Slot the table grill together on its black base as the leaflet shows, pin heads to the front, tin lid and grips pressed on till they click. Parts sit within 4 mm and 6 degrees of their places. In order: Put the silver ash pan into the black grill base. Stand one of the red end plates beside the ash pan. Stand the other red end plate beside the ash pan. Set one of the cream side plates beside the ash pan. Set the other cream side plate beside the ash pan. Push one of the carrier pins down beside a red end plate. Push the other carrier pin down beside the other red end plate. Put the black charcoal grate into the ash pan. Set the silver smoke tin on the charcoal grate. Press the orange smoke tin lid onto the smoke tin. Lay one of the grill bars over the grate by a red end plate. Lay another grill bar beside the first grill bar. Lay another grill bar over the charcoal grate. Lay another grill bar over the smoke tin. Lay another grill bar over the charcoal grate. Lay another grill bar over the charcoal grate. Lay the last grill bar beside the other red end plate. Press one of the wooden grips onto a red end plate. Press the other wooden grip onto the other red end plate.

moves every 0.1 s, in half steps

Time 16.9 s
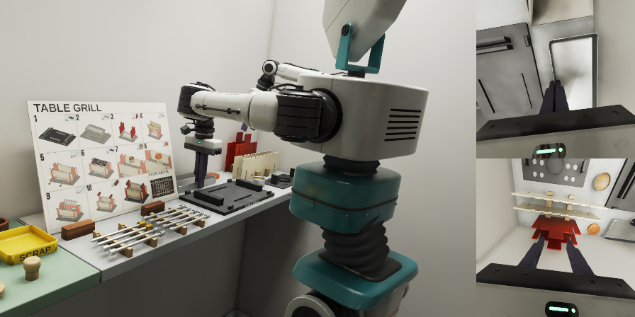C511 R516547640477596516444500417058e597494594 L477592565500600500417500556002e476513490

L528464481e482470484
L549452468e477460473
Re502494498 L565450456e476462471
L577458451e481468474
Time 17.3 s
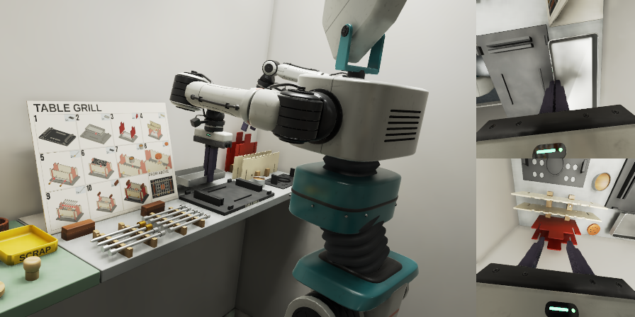C511 R516548640477596516444500417058e597493594 L487583558500600501417499556002e471506485

L583470448
L586486446500502500500
L584496446
L579502451
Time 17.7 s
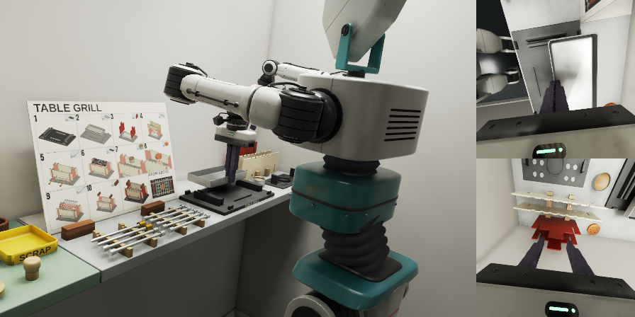C511 R516547640477596516444500417058e597493594 L505580547499600501417499556002e469503481

L558504465e505496505
L538504478e505496505
L519502490e500498500
L508502497e500498500
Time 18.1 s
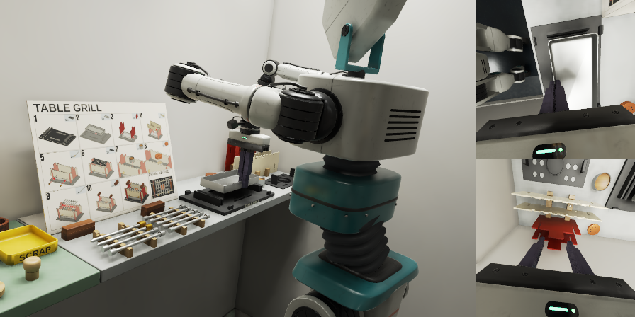C511 R516547640477596516444500417058e597493594 L514581541500600501417499556002e469502482

L502500500
hold
hold
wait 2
L498510502
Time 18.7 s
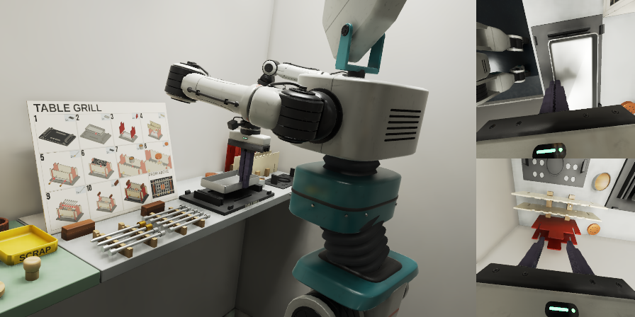C511 R516547640477596516444500417058e597493594 L515581541500600501417500556002e469502482

L498520504498498502500
L500528504
L500530502
L500526500
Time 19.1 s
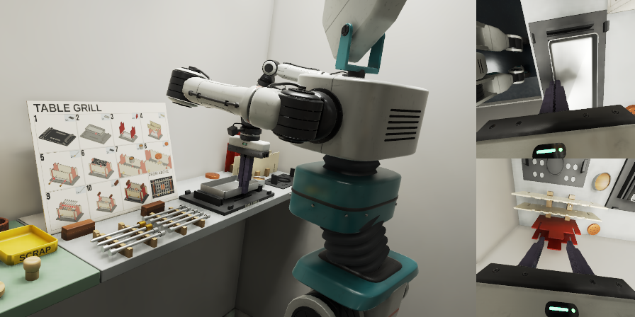C511 R516547640477596516444500417058e597493594 L514587542499600500417500556002e470505483

L500518500
L500510498
hold
hold
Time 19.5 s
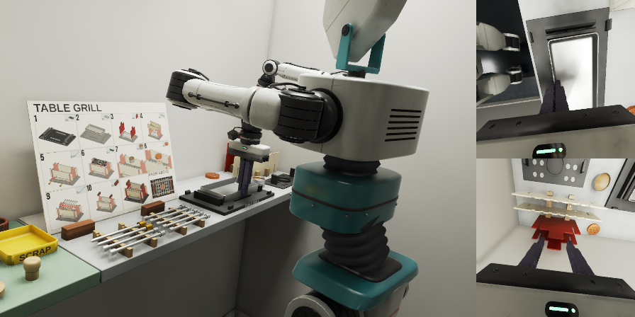C511 R516547639477596516444500417058e597493594 L514589542498600502417497556002e470506483

hold
L502500498
L502496498
L502500496
L502506498
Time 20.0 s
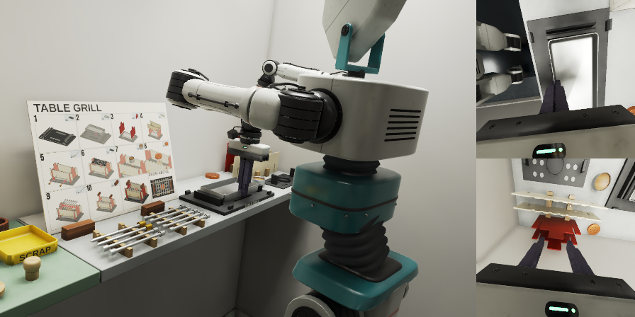C511 R516547640477596516444500417058e597493594 L515588542499600501417499556002e470506483

L500508498
hold
hold
L502496498
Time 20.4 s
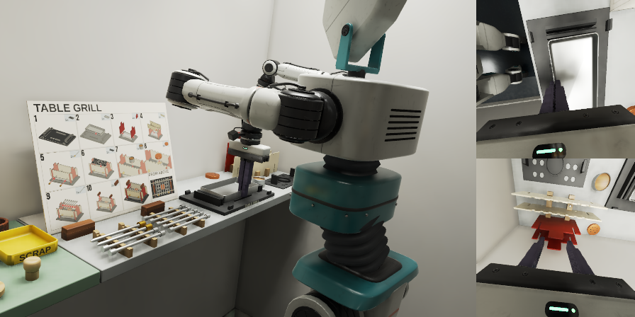C511 R516547639477596516444500417058e597493594 L515589542498600502417498556002e470506483

L502488496
L500488500
hold
L500502500
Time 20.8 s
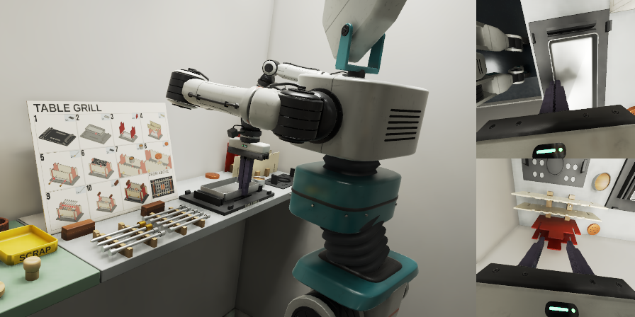C511 R516547640477596516444500417058e597493594 L515587541499600500417500556002e470506483

L500506502
L500510500
L500508500
L500504500
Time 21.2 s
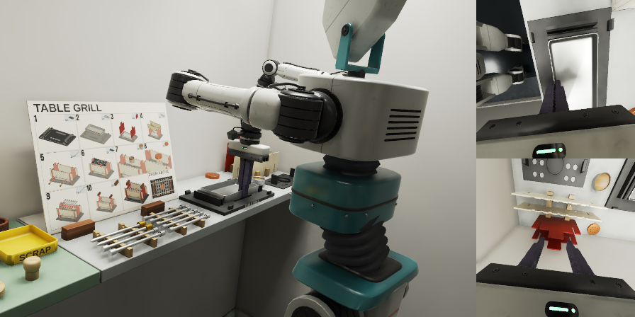C511 R516547639477596516444500417058e597493594 L515589541499600500417500556002e470507483

hold
hold
R500514500 L500504500500500500511
R500528500500498500500
R500544500
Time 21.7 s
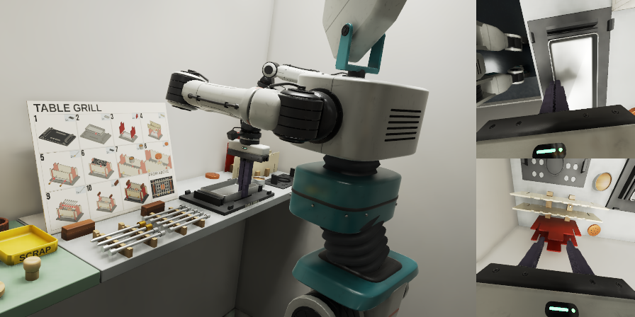C511 R516550639477596516444500417058e598494594 L515589541500600500417500556002e470507483

R500550500
R500542502
R500528502 L500502500
R500514500 L500488500
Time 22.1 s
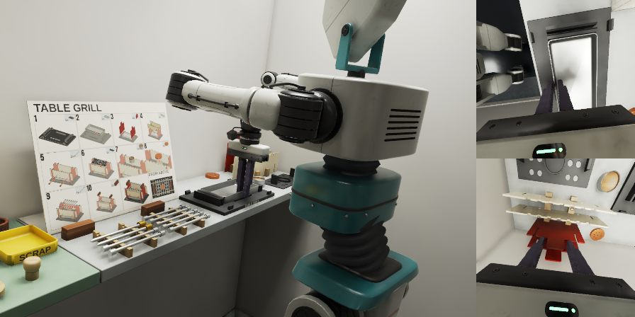C511 R516559640477596516444500417058e599499595 L515589542500600500417500556013e470507483

R500504500500500500460 L500470498
R500500500500500500460 L502458496e500472496
R500498498500500500460 L503456488e495470489
R500498498500500500460 L504446469e490466479
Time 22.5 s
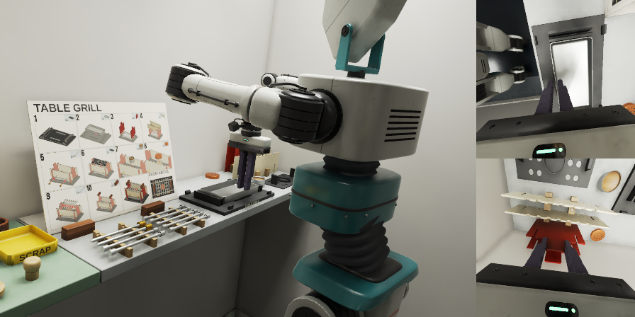C511 R516560640477596515444500417044e599499595 L515581540499600500417499556013e469502482

R500498498500500500490 L508436447
R500498500500500500490 L510434430
R500498500500500500490 L509438424
L507454437
